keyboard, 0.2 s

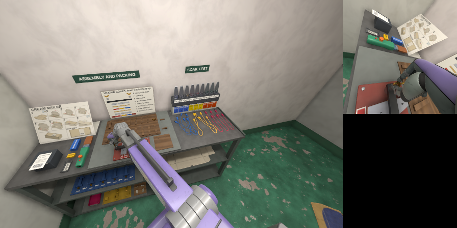R -413 724 551, 0 100 -1, -90 0 43, 0, tips 15 37 122, 16 64 122, 7 33 76, -8 30 68, -17 31 61. Base. Camera 1618, 0 62 78, 100 0 0

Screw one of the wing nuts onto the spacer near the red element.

> d1 f2
